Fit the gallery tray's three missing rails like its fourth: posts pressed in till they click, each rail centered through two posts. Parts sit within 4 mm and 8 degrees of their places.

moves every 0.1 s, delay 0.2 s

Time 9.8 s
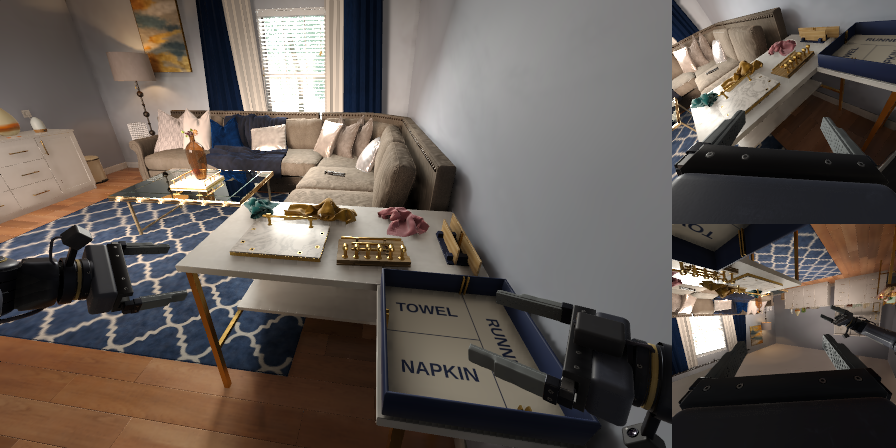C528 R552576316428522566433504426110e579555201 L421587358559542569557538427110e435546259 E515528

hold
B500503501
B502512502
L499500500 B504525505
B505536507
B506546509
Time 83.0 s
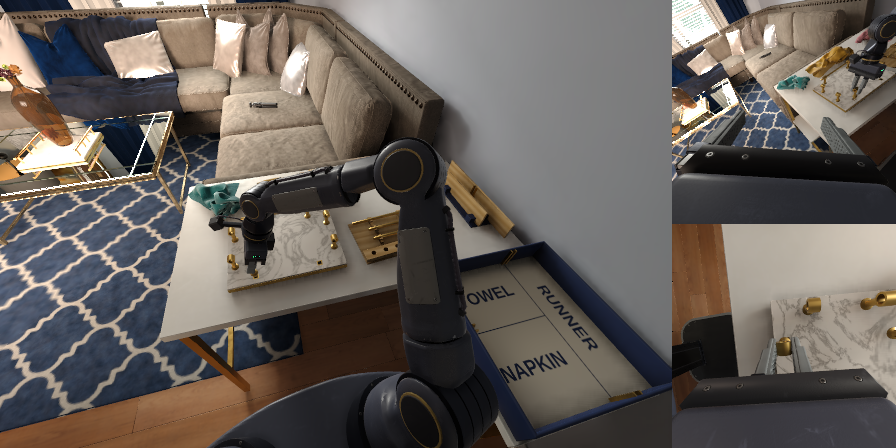C547 R444655349469595492475500597020e530565332 L364581293511542590588538471110e431539219 E481547

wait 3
R501500500
R500502500
R500504500
R501504500
R501504500
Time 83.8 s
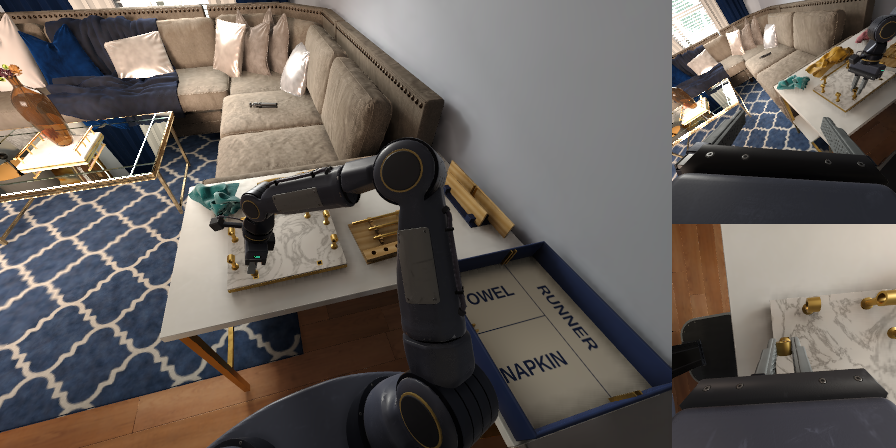C547 R444656349469595492475500597020e530565332 L364581293511542590588538471110e431539219 E481547

R501505499
R501505499
R501505500
R501505500
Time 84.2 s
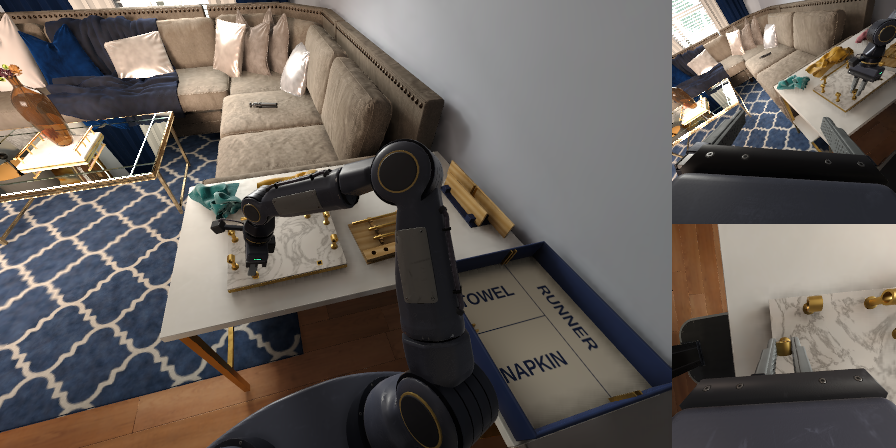C547 R444658349469595492475500597020e529566332 L364581293511542590588538471110e431539219 E481547

R501504500
R502506499
R502508499
R502510499
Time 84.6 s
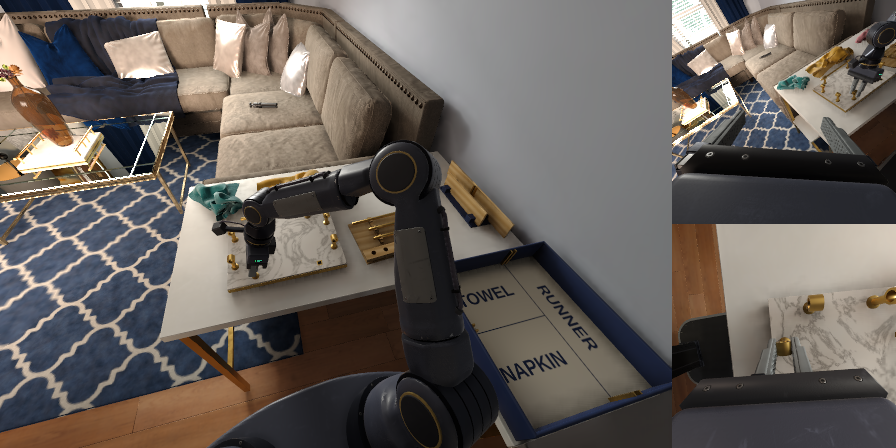C547 R444659349468595492475500597020e528567333 L364581293511542590588538471110e430539219 E481547

R502513499
R502513499
R501499500500500500500
R501499500500500499500
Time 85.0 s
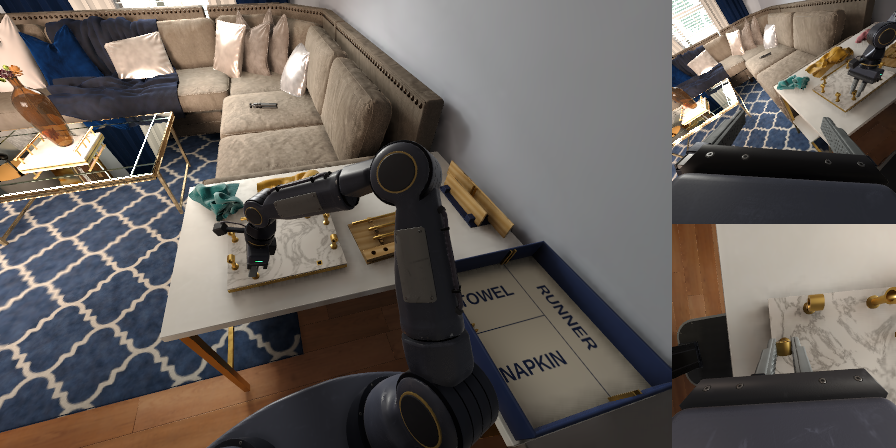C547 R444660350467594492475500597020e529567334 L364581294511542590588538471110e430539219 E481547

hold
hold
hold
hold
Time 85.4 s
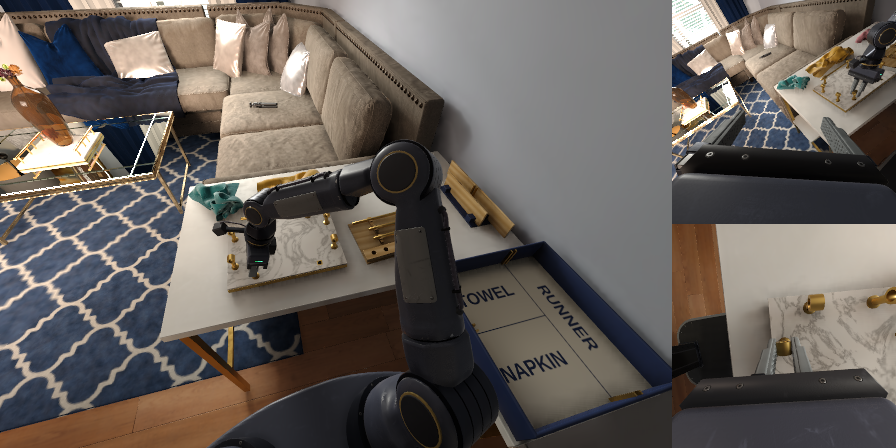C547 R444659349468594492475500597020e529567333 L364581294511542590588538471110e430539219 E481547

hold
hold
hold
hold
hold
R501498499
hold
R501497499
hold
hold
hold
hold
R501499499
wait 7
R501499499500500500514
hold
hold
hold
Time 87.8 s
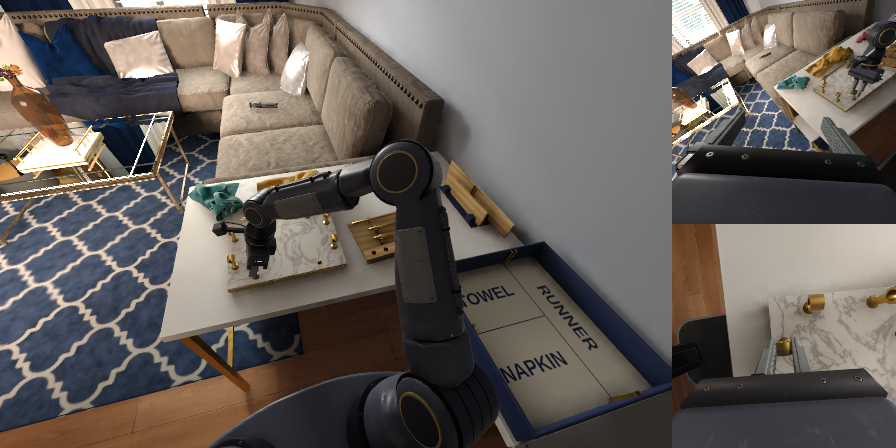C547 R444659349468594492475500597020e529567333 L364581293511542590588538471110e431539219 E481547

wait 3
R501500500
hold
hold
R501498500
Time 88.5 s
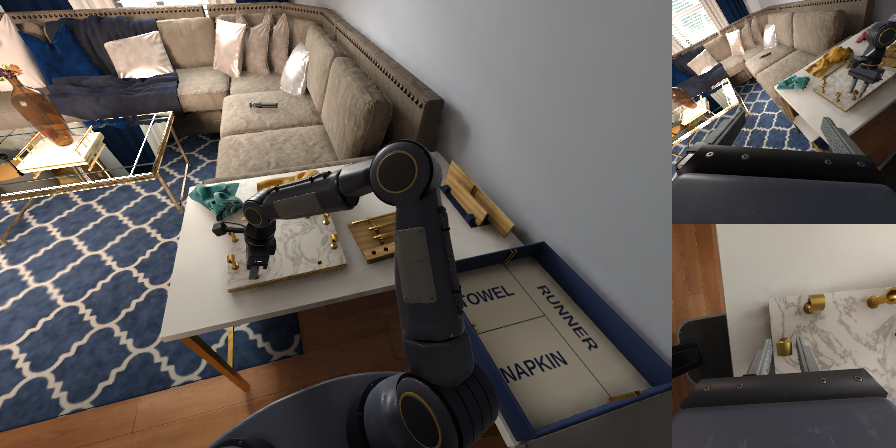C547 R444660349468594492475500597034e529567333 L364581293511542590588538471110e431539219 E481547

R501492500
R503485500
R513481503500504500500
R525481507500509500500
R540487511500513500500
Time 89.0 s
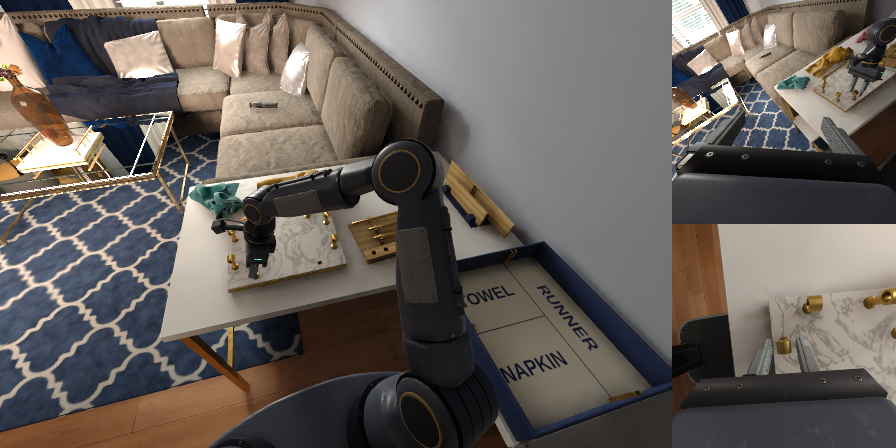C547 R444657349468595492475500597034e530566332 L364581293511542590588538471110e431539219 E481547

R551494514500516500500
R556497516500517500500
R557497516500518499500
R556498515499518499500
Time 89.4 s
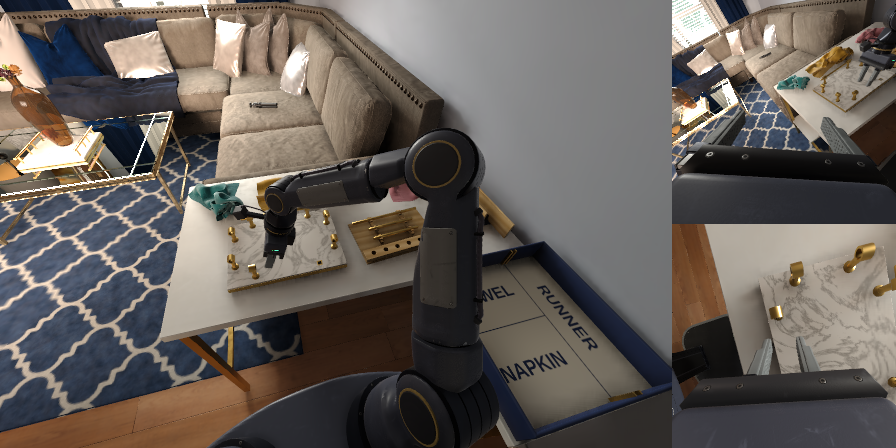C547 R460651354467595498493500600034e542558326 L364581293512542590588538471110e431539219 E481547

R557498516500518500500
R557498516500518500500
R556498515500517500500
R556498516500518500500
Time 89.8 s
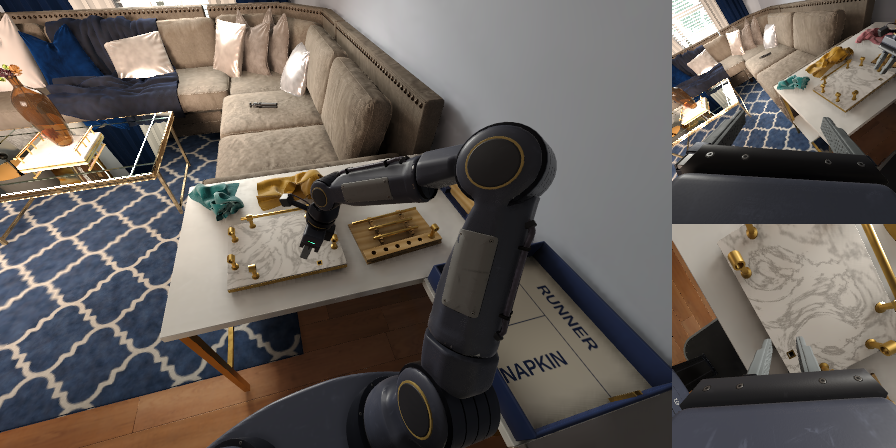C547 R484650361468595506520500598034e555553317 L364581293512542590588538471110e430539219 E481547

R556498516500518499500
R556498515500517499500
R558498515500518500500
R557498515500518500500
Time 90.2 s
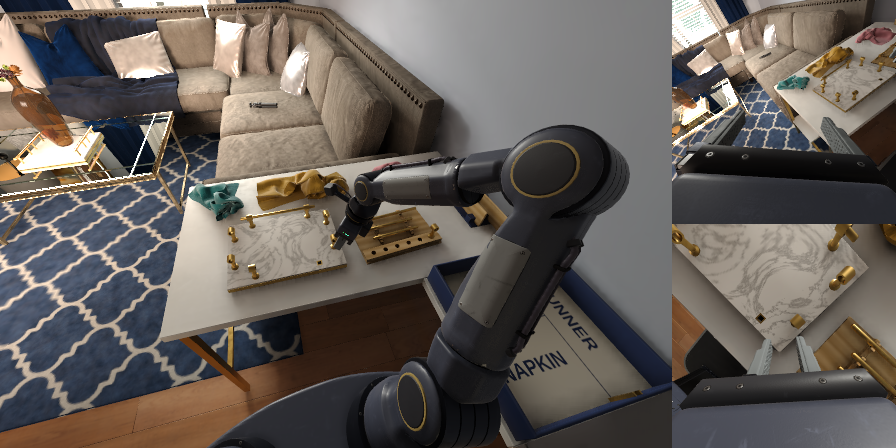C547 R507650368471595514545500589034e564549309 L364581294511542590588538471110e430539219 E481547

R557498516500518499500
R556498516500518499500
R557498515500518500500
R556498514500517500500
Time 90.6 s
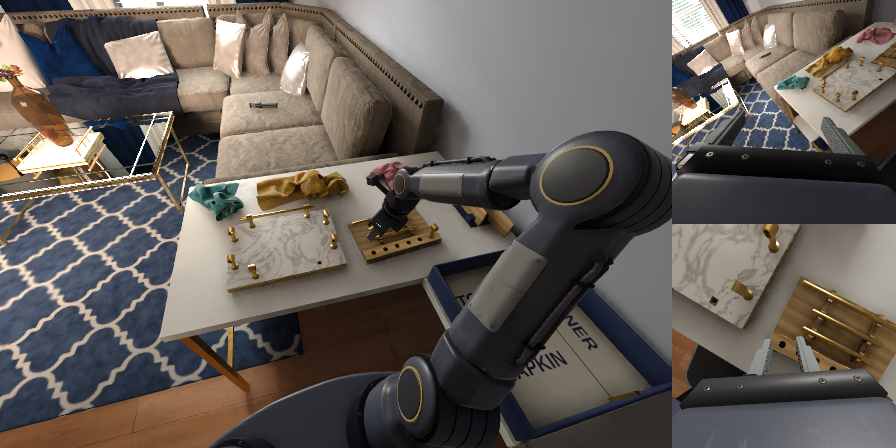C547 R532649375476595521567500574034e569548303 L364581294511542590588538471110e430539219 E481547

R556498515500517500500
R557498515500518499500
R554499514500517499500
R545501511500514500500
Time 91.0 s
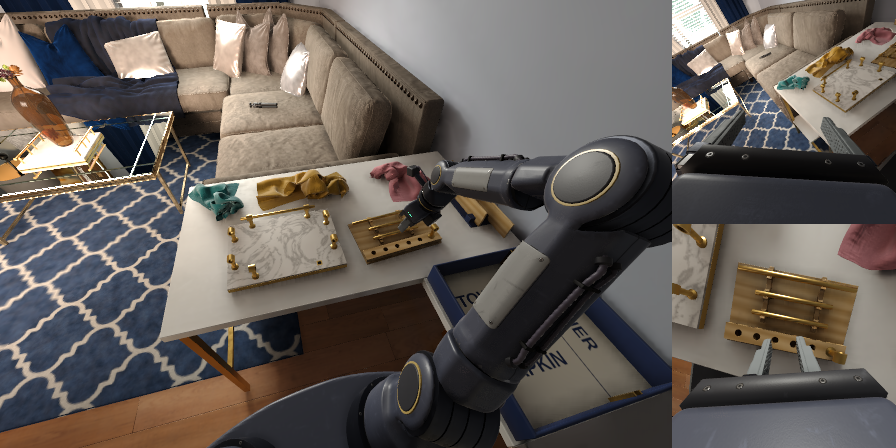C547 R556648381482595526584501555034e573549301 L364581294511542590588538471110e430539219 E481547

R534504508500511500500
R519505505500506500500
R507504502
R502501500501501499500
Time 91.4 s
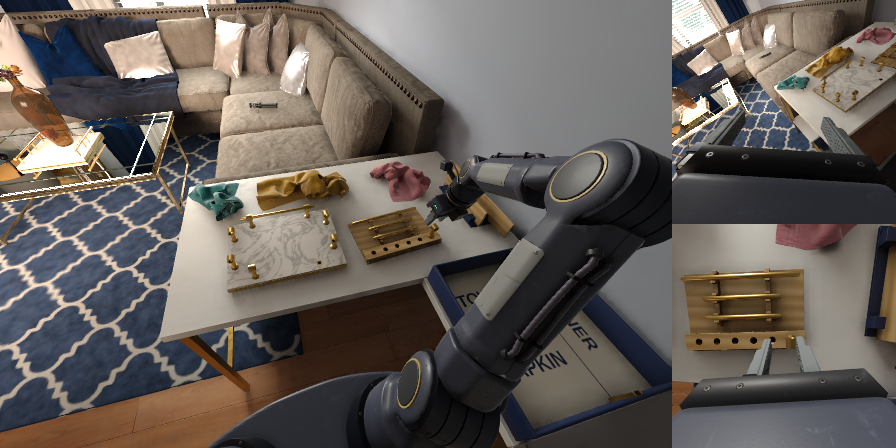C547 R576649386488595529594501535034e575551304 L364581294511542590588538471110e430539219 E481547

hold
R499499499500500500500
hold
hold
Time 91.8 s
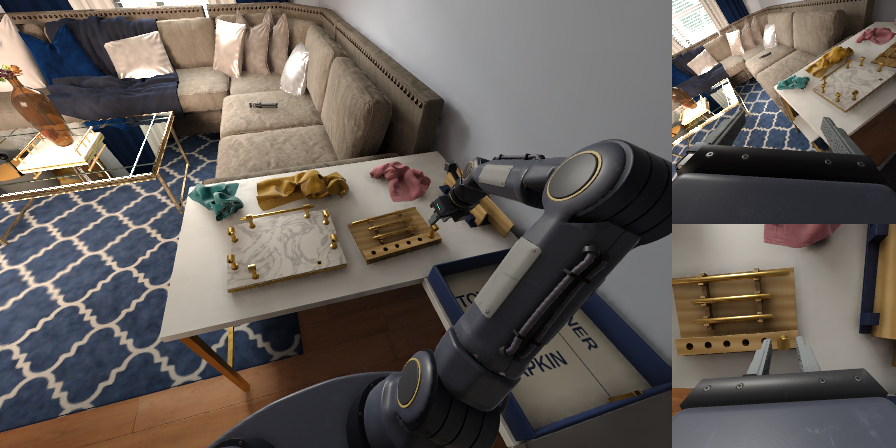C547 R578650387490595530594500533034e575552305 L364581294511542590588538471110e430539219 E481547

hold
hold
hold
R499499498
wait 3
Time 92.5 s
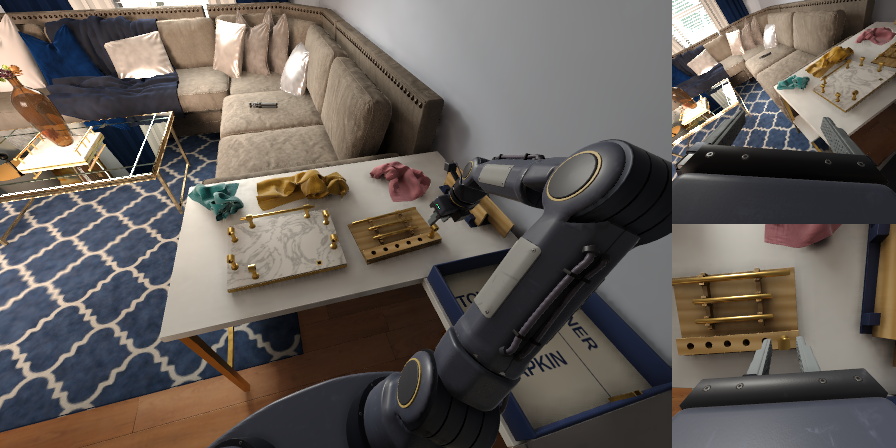C547 R577650387489595529594500533034e575552305 L364581294511542590588538471110e430539219 E481547

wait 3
R500504499
R500509499
R500515499
R500519499
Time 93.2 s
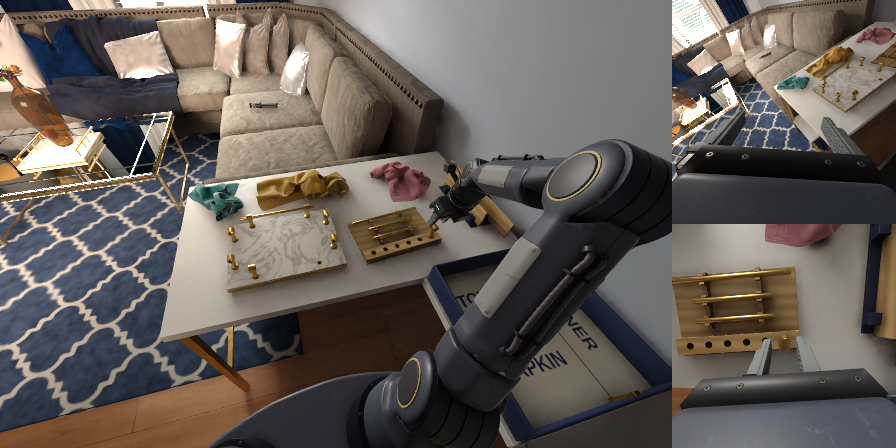C547 R577652387489595529594500533034e575552305 L364581294511542590588538471110e430539219 E481547

R500517499
R501510499
R501504499
hold
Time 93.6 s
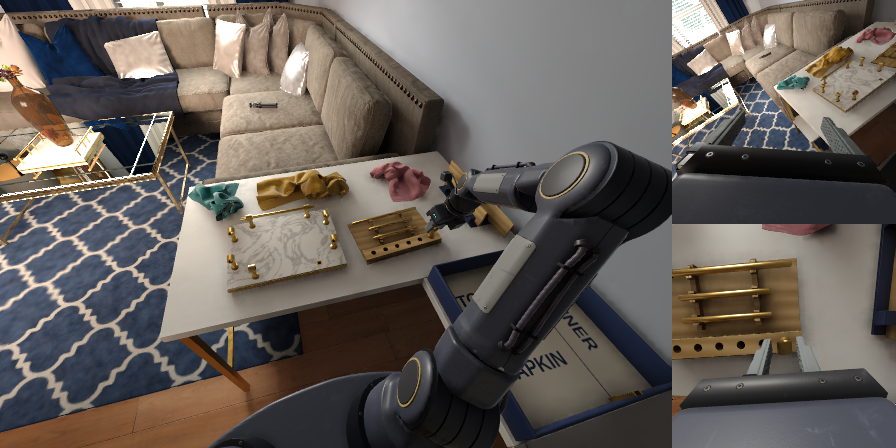C547 R577659387489595529594500533034e576554308 L364581294511542590588538471110e430539219 E481547

hold
R500499499500500500466
hold
hold
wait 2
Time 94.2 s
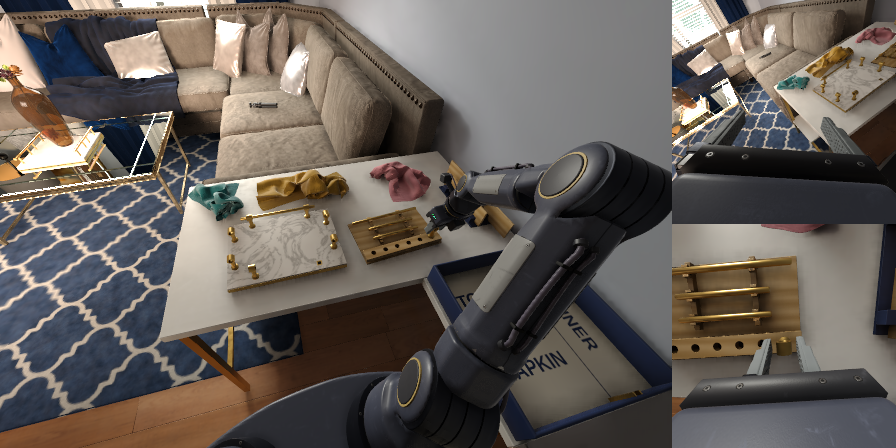C547 R577659387489595529594500533028e577555309 L364581294511542590588538471110e430539219 E481547

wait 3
R500493500
R500487499
R496483498501497500500
R490484496500494500500
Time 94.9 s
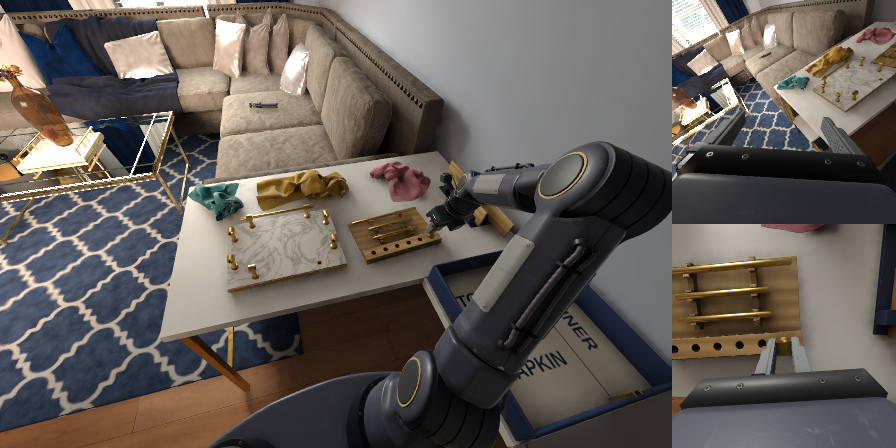C547 R577659387489595529594500533020e577554308 L364581294511542590588538471110e430539219 E481547

R480487493500490500500
R469491491500485500500
R463496489500482500500
R459498488500481500500
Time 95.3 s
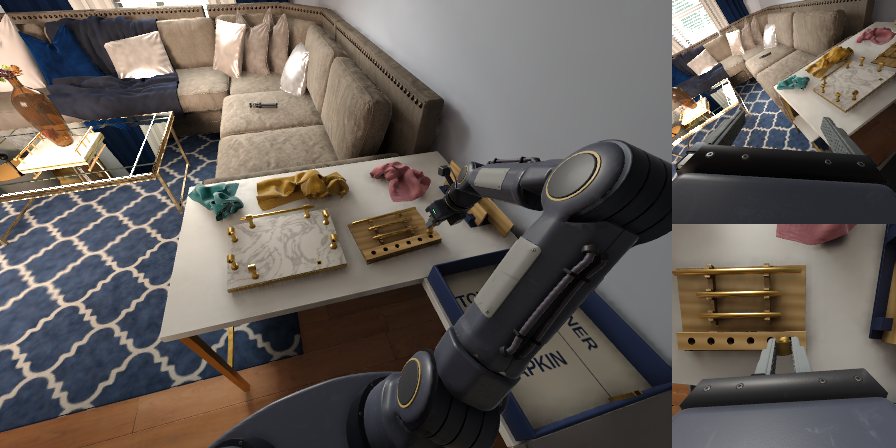C547 R573652386487595529591500541020e575552305 L364581294511542590588538471110e430539219 E481547

R458499487500481500500
R457499487500480501500
R457500487500480501500
R459500487500480500500
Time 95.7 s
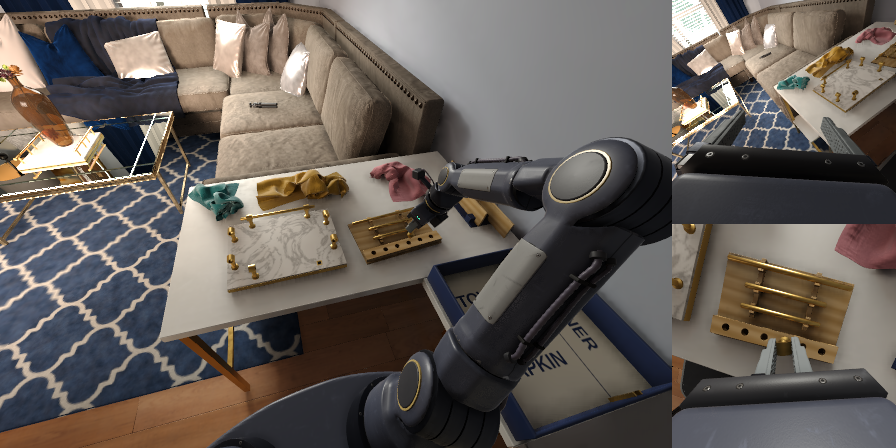C547 R556652381480595524577500564020e574550303 L364581294511542590588538471110e430539219 E481547

R459500487500480500500
R459500486500480500500
R460499486500481500500e498504509
R459499487500481500500
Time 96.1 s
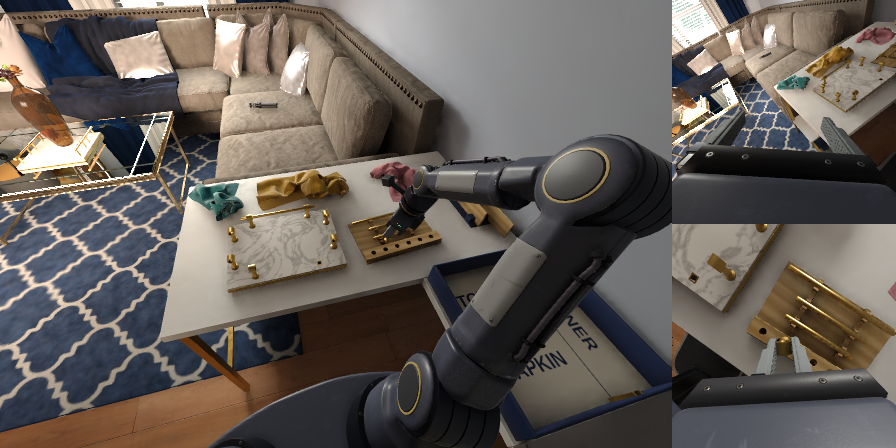C547 R537652376474595517554500584020e572550305 L364581294511542590588538471110e430539219 E481547

R460500487500481501500
R460500487500480501500
R459499486500480500500
R459499486500480500500
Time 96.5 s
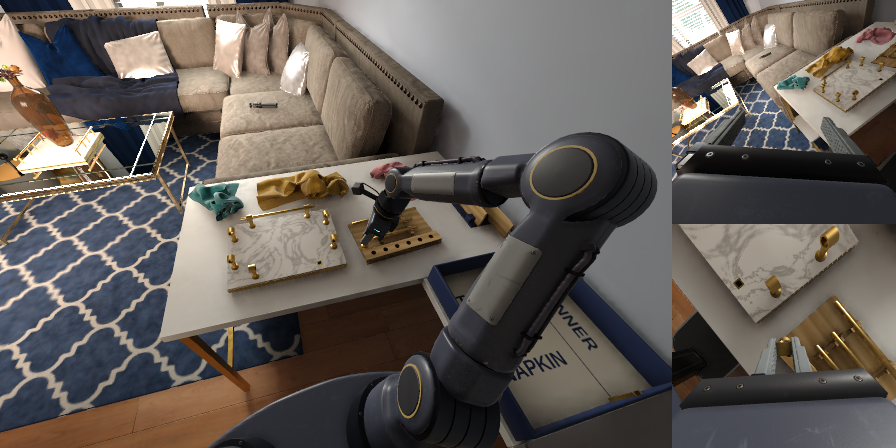C547 R520652370470595509528500596020e570552309 L364581294511542590588538471110e430539219 E481547

R460499486500480500500
R461500487500481500500
R465501489500483500500
R469502490500485501500
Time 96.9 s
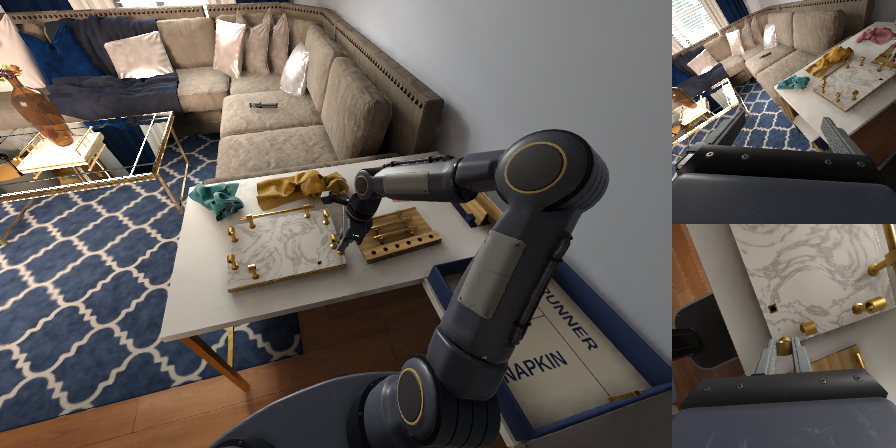C547 R502652365469595499497500600020e565555316 L364581294511542590588538471110e430539219 E481547

R481504493500491501500
R490505496500495500500
hold
R500500499
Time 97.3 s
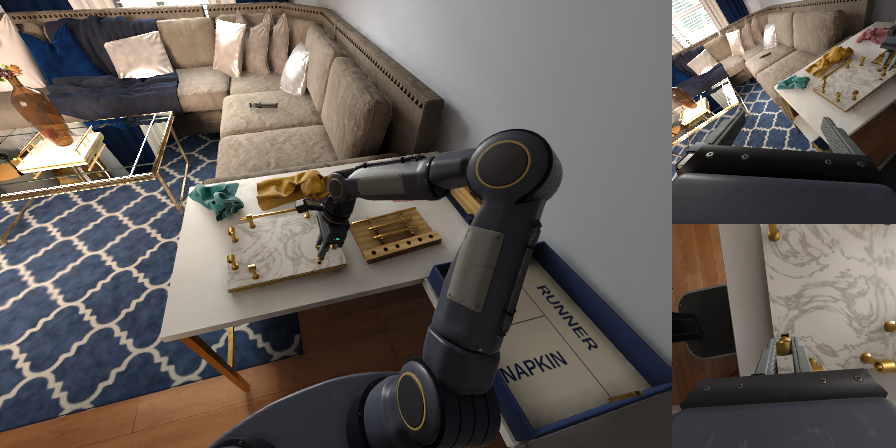C547 R490654361470595492477500597020e560558323 L364581293511542590588538471110e430539219 E481547

hold
hold
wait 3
R501499500
hold
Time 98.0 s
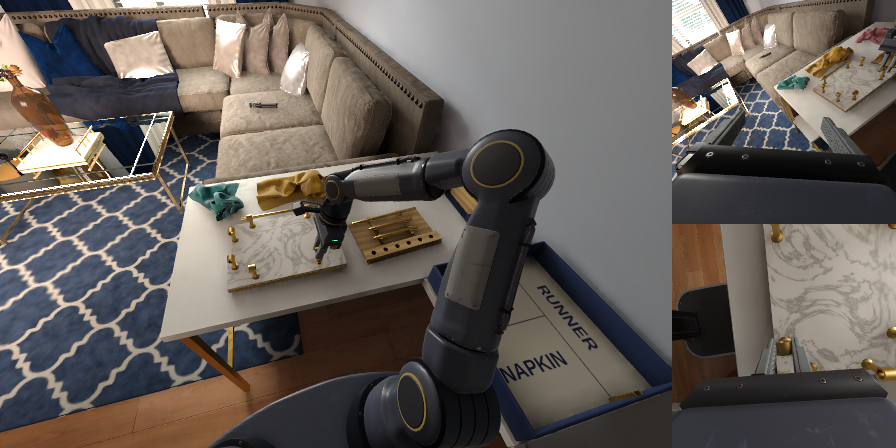C547 R488655360470595492475501597020e559559324 L364581293511542590588538471110e430539219 E481547

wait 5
R501501499
R501503500
R501505500
R501505500
R501505499
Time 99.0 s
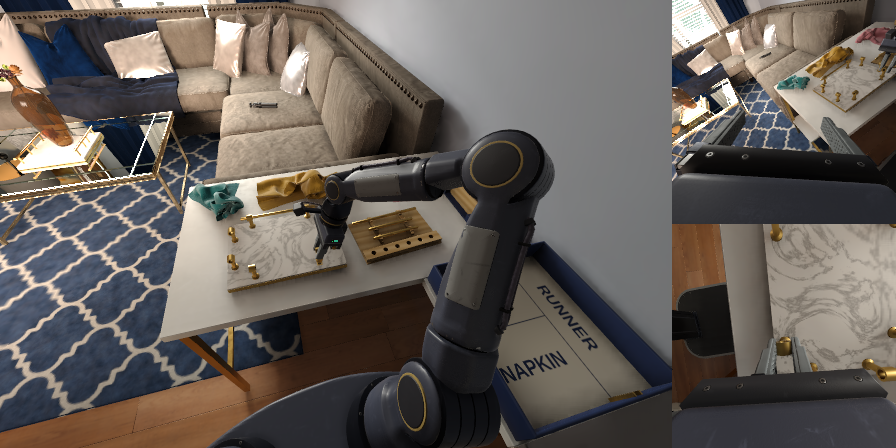C547 R489655361470595492475501597020e559559324 L364581293511542590588538471110e430539219 E481547

R500505499
R500505499
R501505499
R501505500
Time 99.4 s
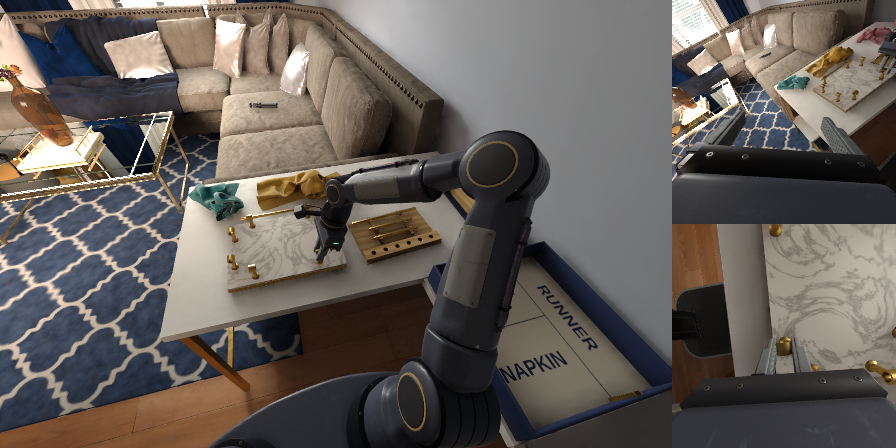C547 R489658361470595492475501597020e559560325 L364581293511542590588538471110e430539219 E481547

R501505500
R501507500
R501509499
R501510499
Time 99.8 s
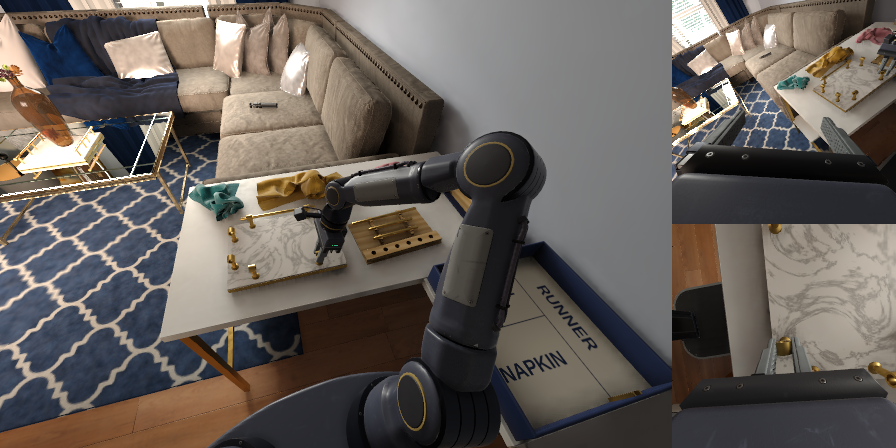C547 R489659361470595492475501597020e559561326 L364581293511542590588538471110e430539219 E481547

R501513499
R500500500500500500500
R501499500
hold
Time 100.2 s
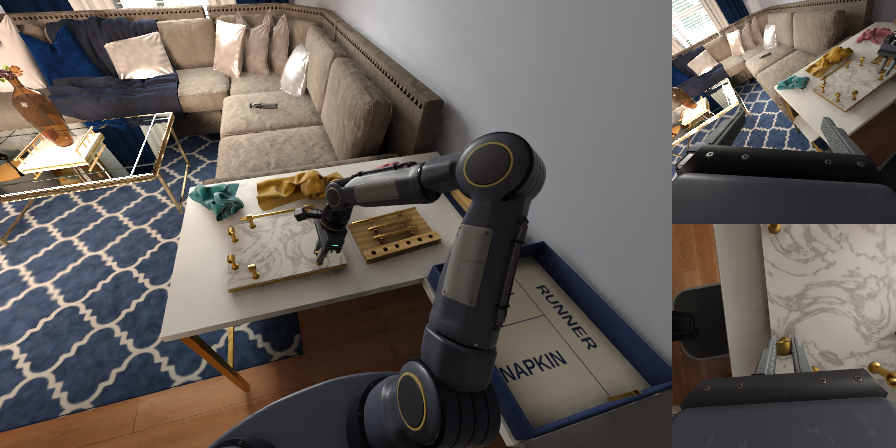C547 R488660361469595492475500597021e559561327 L364581294511542590588538471110e430539220 E481547

hold
hold
hold
R501498499
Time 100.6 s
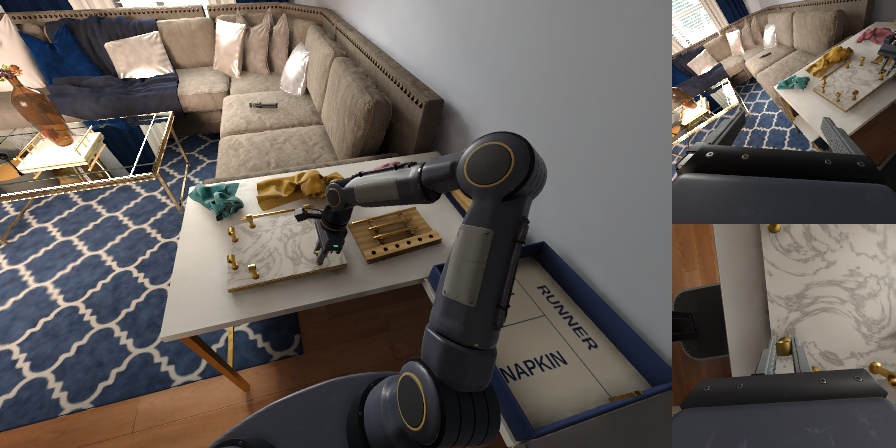C547 R489660361469595492475500597020e559561326 L364581294511542590588538471110e430539219 E481547

hold
hold
hold
hold
R501498499500499499514
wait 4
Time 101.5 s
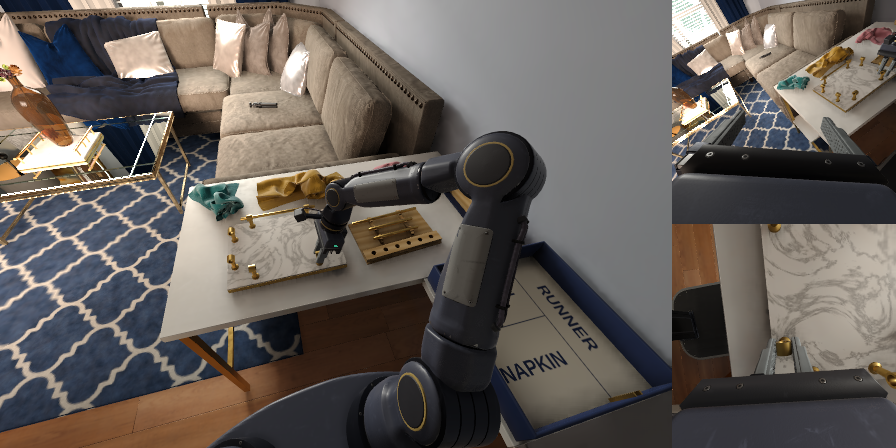C547 R489660361470595492475500597029e559561326 L364581293511542590588538471110e430539219 E481547

hold
R500494499
R501487500
R505480503
R512478507501500500490
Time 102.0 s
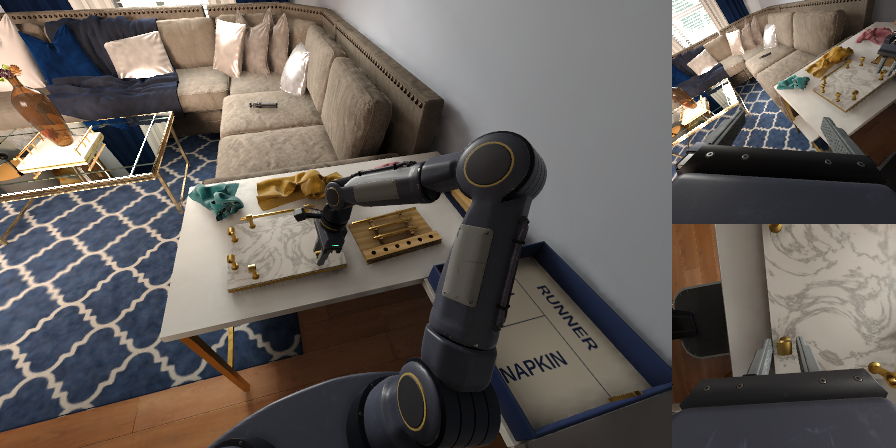C547 R489659360470595492475500597034e559560326 L364581293511542590588538471110e430539219 E481547

R525485516503500499500
R537495526505500497500
R545503532506499496500
R549505533506499497500
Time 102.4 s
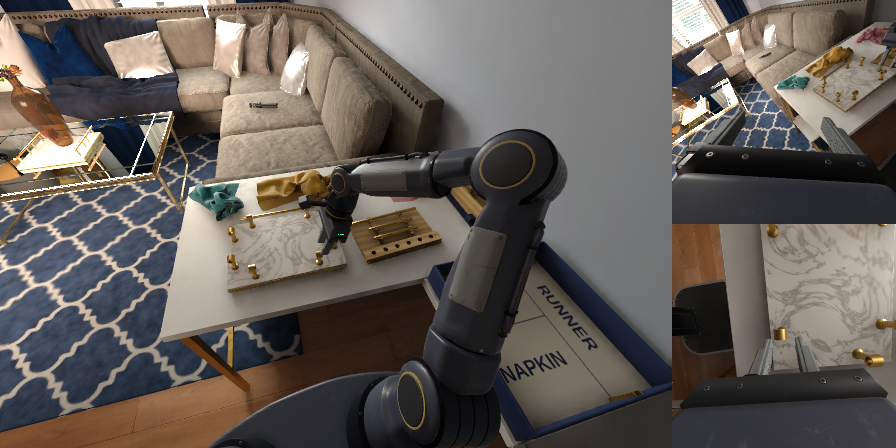C547 R494651364471595494475498597025e562557321 L364581293511542590588538471110e430539219 E481547

R549506533506499497500
R548506533506500497500
R548506533506500496500
R547505533506499496500
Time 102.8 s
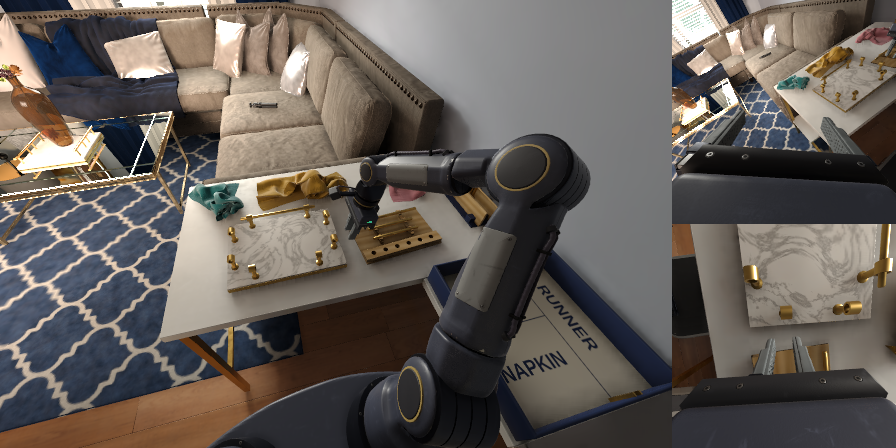C547 R514653378475597502473491596024e568559321 L364581293511542590588538471110e430539219 E481547

R548505534506499497500
R549506534507499497500
R548505533507500497500
R547505533506500497500
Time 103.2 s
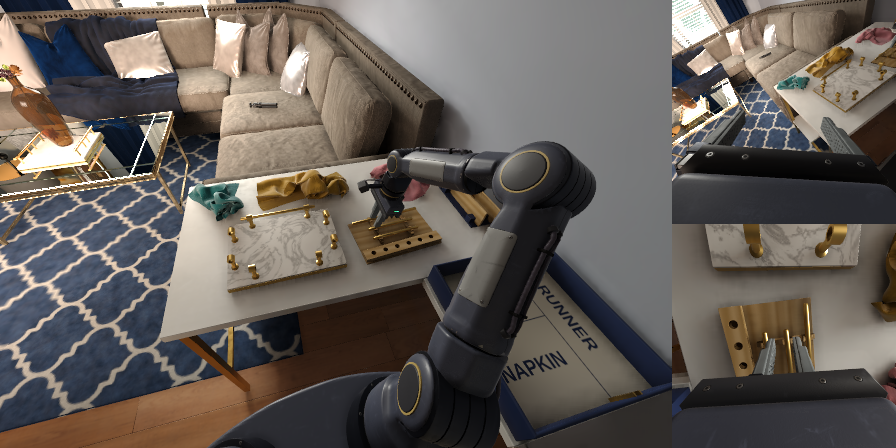C547 R534656393480598510472485595024e573563323 L364581293511542590588538471110e430539219 E481547

R545505532506499497500
R541506529506499497500
R532508522505500497500
R520509514503500498500
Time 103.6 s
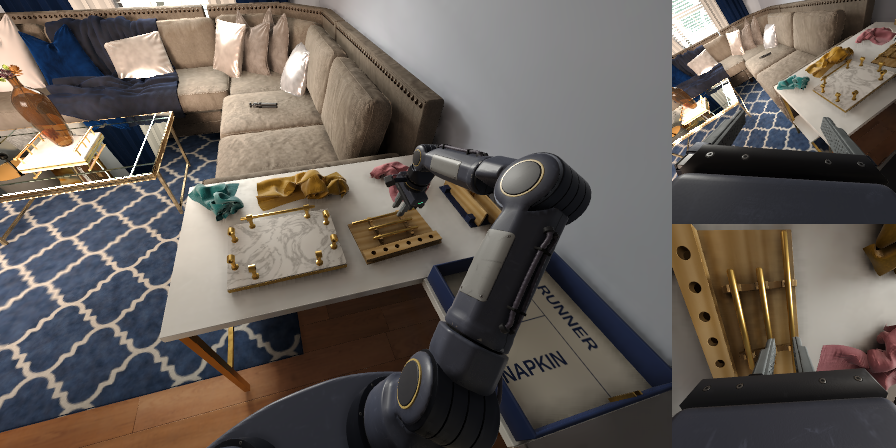C547 R554658407484597518470478593024e578570326 L364581293511542590588538471110e430539219 E481547

R510506507
R503502501
hold
hold
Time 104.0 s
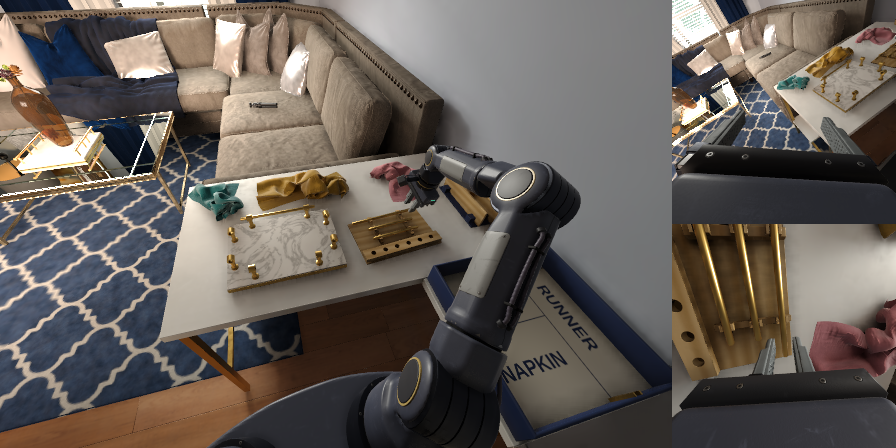C547 R564662414486597522469475592024e580576329 L364581293511542590588538471110e430539219 E481547

hold
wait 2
R499498499
hold
hold
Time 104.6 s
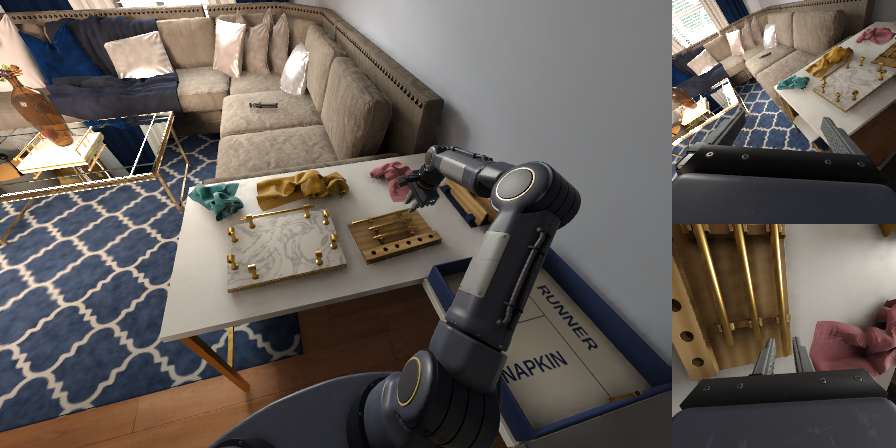C547 R564662414487597523469474591024e580575329 L364581293511542590588538471110e430539219 E481547

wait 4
R500503500
R500508501
R499514503
R499515503
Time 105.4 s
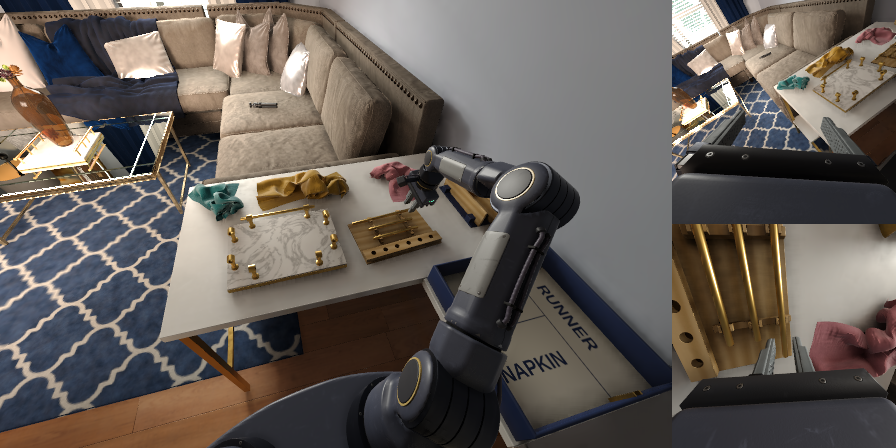C547 R564663415487596523469474591024e580575329 L364581293511542590588538471110e430539219 E481547

R499511502
R499505501
hold
hold
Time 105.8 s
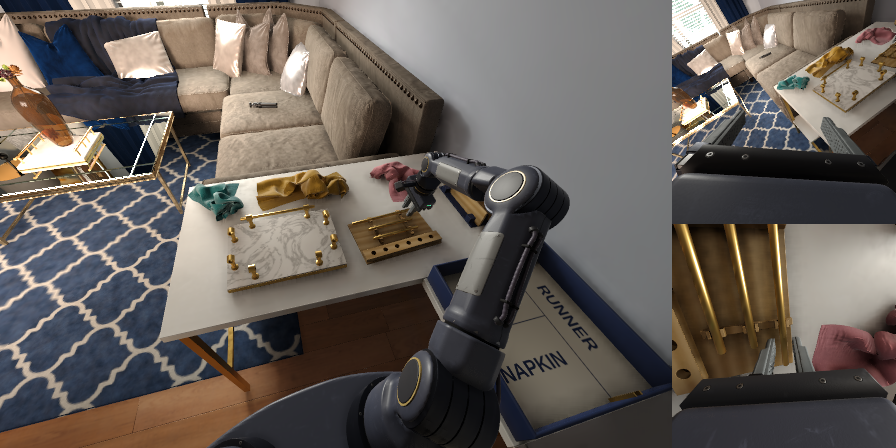C547 R564668416487597522469474592024e579579332 L364581293511542590588538471110e430539219 E481547

R501499499501500500476
hold
R500499499
hold
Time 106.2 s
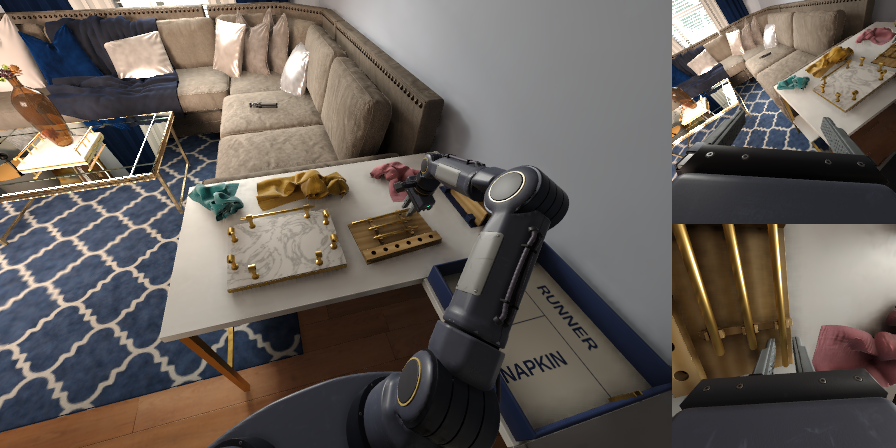C547 R564668416487596523469474591024e580579332 L364581293511542590588538471110e430539219 E481547

hold
hold
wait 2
R500494499
R500488498
